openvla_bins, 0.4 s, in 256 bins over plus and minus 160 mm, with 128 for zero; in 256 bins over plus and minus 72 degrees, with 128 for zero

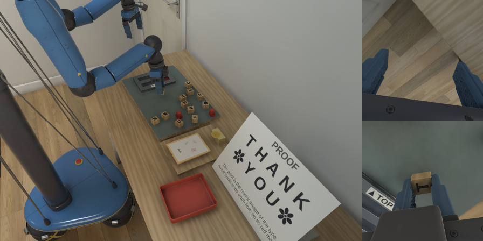R -94 -146 1227, 9 72 69, -15 69 -71, 27. L -251 -484 1436, 9 69 72, -44 67 -59, 94. Camera 817, 0 -72 -70

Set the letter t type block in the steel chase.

119 111 123 127 80 78 1 128 128 128 128 128 128 255
